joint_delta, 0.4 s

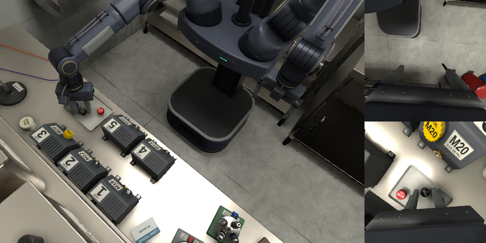R joints -9 81 -45 32 33 67 124, 710 -188 29, 11 11 -99, 71 -71 0, 35. L joints 2 4 -16 125 -25 48 -2, 316 325 164, 0 0 -100, 0 100 0, 110. Torso joints 468. Camera 893 351 840, -42 -26 -87, -64 77 8

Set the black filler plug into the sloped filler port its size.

R500501500499500500500465
